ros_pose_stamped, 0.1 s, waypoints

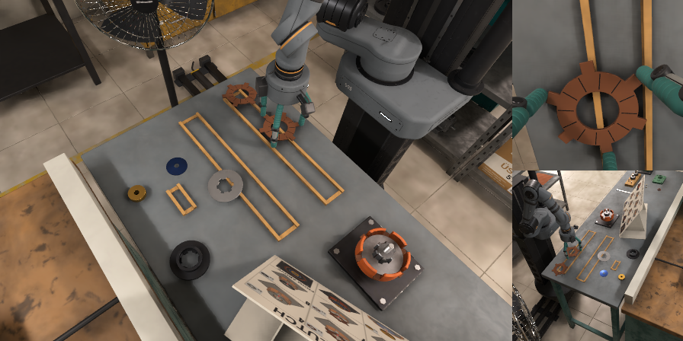R 352 -74 14, 1 0 -100, 81 59 1, 110. Base. Camera 787 338 752, -34 -39 -85, -79 62 3
pose: {position: {x: 0.3517, y: -0.0741, z: 0.0143}, orientation: {x: 0.455, y: 0.891, z: 0.000, w: 0.006}}
gripper: {position: 0.1104}
base: {forward: 0.0000, left: 0.0000, turn_left: 0.000}

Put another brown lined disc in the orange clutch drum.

pose: {position: {x: 0.3517, y: -0.0742, z: 0.0183}, orientation: {x: 0.455, y: 0.891, z: 0.001, w: 0.001}}
gripper: {position: 0.1006}
